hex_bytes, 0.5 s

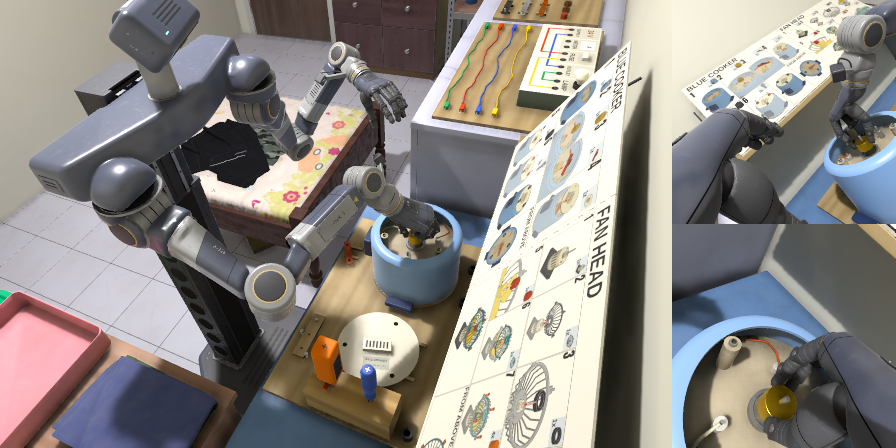R 108 837 775, 1 99 14, 100 0 -9, 27, tips 14 24 124, 24 65 125, 7 67 125, -10 43 56, -22 42 51. L 53 690 1039, 30 79 -54, -38 62 69, 96, tips 15 12 123, 21 -106 124, 4 -106 125, -13 -107 122, -28 -104 102. Base. Camera 1003, -7 71 70, 99 10 0

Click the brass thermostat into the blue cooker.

7EE8028AC800800800DF18158337E77FC7E27F07FE7EE7FB800800800800800800800800800800800800000800800800800800800800800800800800800800800800800800800
